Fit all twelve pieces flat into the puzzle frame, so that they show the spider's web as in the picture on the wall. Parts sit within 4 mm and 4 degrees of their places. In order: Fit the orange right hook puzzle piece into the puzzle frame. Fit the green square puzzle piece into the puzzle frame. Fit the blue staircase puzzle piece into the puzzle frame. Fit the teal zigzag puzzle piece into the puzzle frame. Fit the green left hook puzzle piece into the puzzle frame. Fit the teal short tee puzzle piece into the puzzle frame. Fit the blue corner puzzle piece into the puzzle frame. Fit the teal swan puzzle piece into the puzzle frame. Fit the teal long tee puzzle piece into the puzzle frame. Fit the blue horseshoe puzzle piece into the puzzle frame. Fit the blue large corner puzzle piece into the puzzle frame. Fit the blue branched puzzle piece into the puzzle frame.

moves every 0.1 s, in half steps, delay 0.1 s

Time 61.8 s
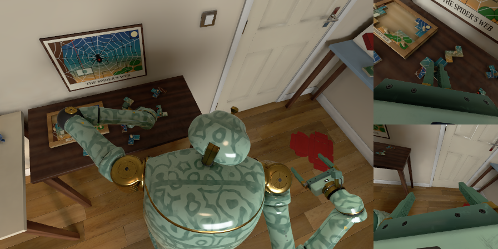C559 R642696338481543588584461538110e608711246 L442738408443567547564501577010e411677361

L395500510502494500500
L398498503502494500500
L395500500500494500500
L400504496500494500500
L412512493
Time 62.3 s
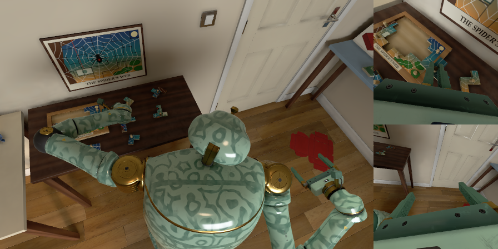C559 R642696338481543588584461538110e608711246 L413738409440568543560501580010e398678339

L425522490502496500500
L451530492
L470536495500498500500
L489530497
L498522499
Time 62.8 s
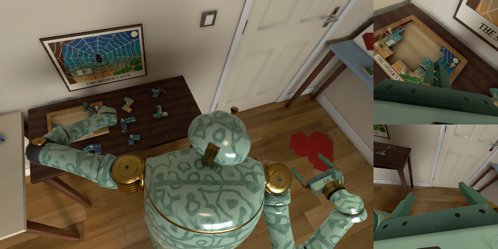C559 R642696338481543588584461538110e608711246 L398745407439567542557501582010e395679329

hold
L502502500
hold
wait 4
L500500500
L500502502
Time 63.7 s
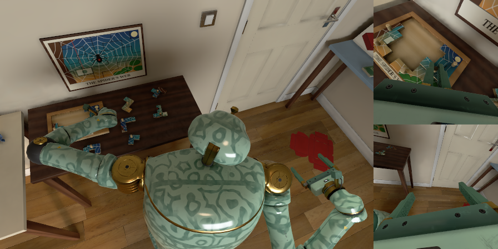C559 R642696338481543588584461538110e608711246 L398747407439567542557501582010e395680330

L500506502
L500508500
L500508498
L501508498e501496506
L502508500
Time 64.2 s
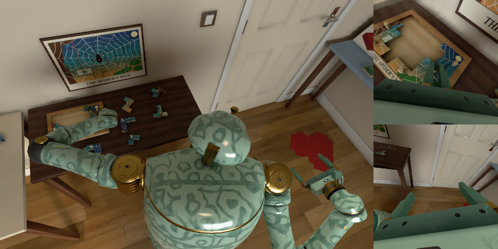C559 R642696338481543588584461538110e608711246 L398749407439568542557501582010e395680331

L502506500
hold
hold
L500500500
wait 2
L500500500500500500511
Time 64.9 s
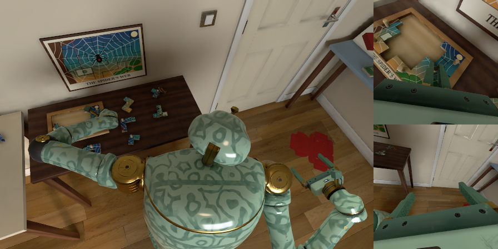C559 R642696338481543588584461538110e608710246 L399751407439567542557501582010e396680332

hold
hold
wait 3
L500486500
L503470497500498500500
L522454490500492500500
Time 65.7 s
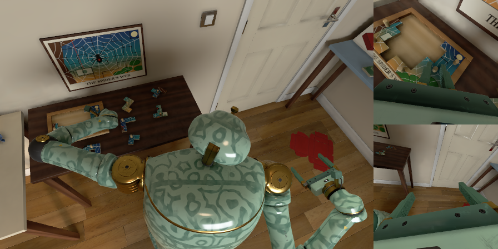C559 R642696338481543588584461538110e608710246 L399750407439567542557501582021e395680332

L545446481500482500500
L569456472500470500500
L588474464498462500511e530490585
L597488461498460500500e542484603
L601496460498460500500e559474613
